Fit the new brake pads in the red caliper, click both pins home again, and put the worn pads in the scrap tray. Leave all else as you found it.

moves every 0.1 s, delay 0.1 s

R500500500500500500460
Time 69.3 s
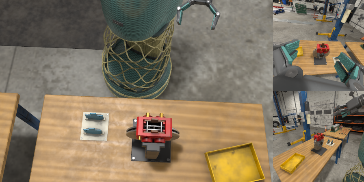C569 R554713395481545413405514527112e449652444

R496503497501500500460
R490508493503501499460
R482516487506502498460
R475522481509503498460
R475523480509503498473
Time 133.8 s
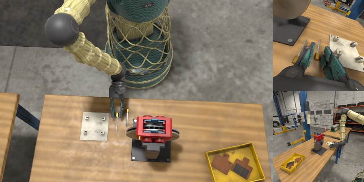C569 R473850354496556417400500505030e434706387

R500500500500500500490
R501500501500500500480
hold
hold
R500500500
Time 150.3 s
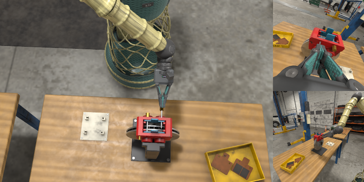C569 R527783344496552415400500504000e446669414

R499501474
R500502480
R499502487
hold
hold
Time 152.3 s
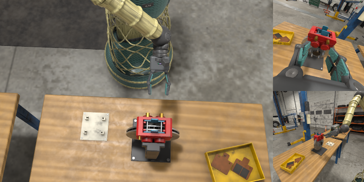C569 R523778358496551414400500504061e442662421

hold
hold
hold
hold
hold
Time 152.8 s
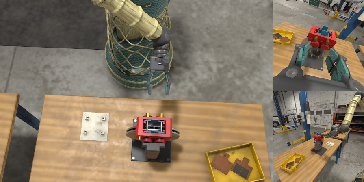C569 R523778358496551414400500505061e442662421

hold
hold
hold
hold
hold
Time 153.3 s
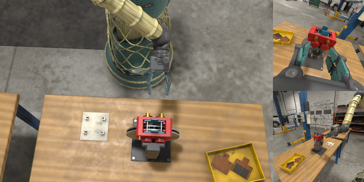C569 R523778358496551414400500505061e442662421

done
